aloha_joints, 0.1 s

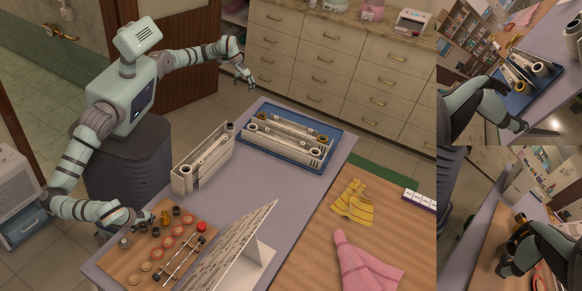R joints -5 57 34 111 128 -109 -14, 358 -443 863, 0 0 -100, 58 81 0, 17, tips 14 17 91, 15 57 92, 5 37 56. L joints 36 71 8 125 111 -116 70, 464 324 1014, 0 0 -100, -98 18 0, 66, tips 13 0 104, 18 -79 105, 3 -78 106. Torso joints 183. Base. Camera 821 -1034 1968, -23 68 -69, 93 36 4
[0.630, 1.248, 0.147, 2.176, 1.937, -2.027, 1.217, 0.82, 0.013, 0.000, 0.104, 0.018, -0.079, 0.105, 0.003, -0.078, 0.106, -0.089, 0.988, 0.597, 1.940, 2.239, -1.900, -0.246, 0.21, 0.014, 0.017, 0.091, 0.015, 0.057, 0.092, 0.005, 0.037, 0.056, 0.183, 0.000, 0.000, 0.000]

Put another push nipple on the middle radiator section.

[0.630, 1.248, 0.147, 2.176, 1.937, -2.027, 1.217, 0.82, 0.013, 0.000, 0.104, 0.018, -0.079, 0.105, 0.003, -0.079, 0.106, -0.094, 1.018, 0.616, 1.948, 2.272, -1.906, -0.221, 0.17, 0.013, 0.019, 0.090, 0.015, 0.053, 0.090, 0.005, 0.037, 0.056, 0.183, 0.000, 0.000, 0.000]
